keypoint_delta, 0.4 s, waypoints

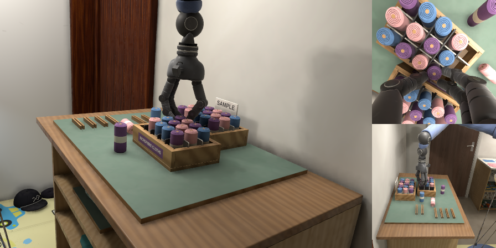R 7 238 906, 0 100 0, -91 0 41, 23, tips 0 -24 176, 15 25 178, -15 18 176. Base. Camera 339, 2 28 96, 100 -8 0

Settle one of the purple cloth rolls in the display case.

R500500500505500498495500502t500497500i500504500m500503500 B500500500
